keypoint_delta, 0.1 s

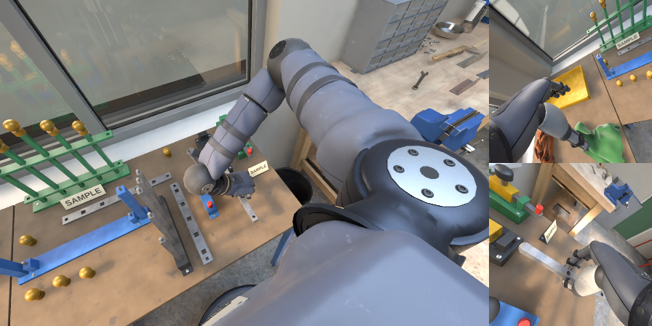R -18 629 336, 0 100 3, 87 -1 49, 10, tips 15 35 124, 23 60 125, 6 60 125, -10 43 56, -22 42 51. L -576 364 -154, 0 100 0, 67 0 -74, 96, tips 15 12 123, 21 -106 124, 4 -106 125, -13 -107 122, -28 -104 102. Base. Head -42 54. Camera 709, 0 81 58, 100 0 0

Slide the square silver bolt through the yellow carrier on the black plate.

R503519505509500507490500498t501522491i498489496m499487494r500499500l500500500 L499500499 B500500500
